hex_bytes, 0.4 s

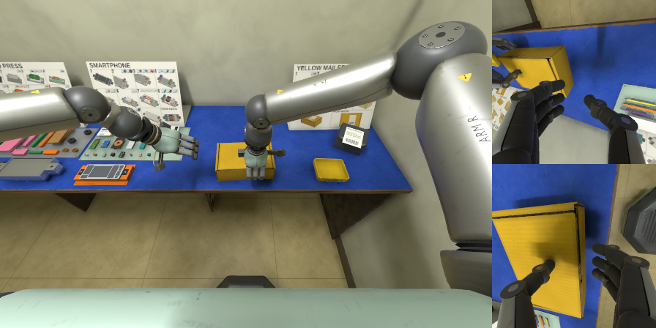R 31 558 421, -1 97 24, 5 24 -97, 58, tips 0 -39 145, 23 37 146, 0 37 146, -23 37 147. L -204 487 433, 40 85 35, -92 35 20, 30, tips 0 25 145, 23 -23 146, 0 -23 147, -23 -22 146. Base. Head 0 52. Camera 642, 0 79 61, 100 0 0

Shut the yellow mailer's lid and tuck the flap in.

80080480980080080092680080E803800800800800800800800800800800800800800800800C28800800800800800800800800800800800800800800800800800
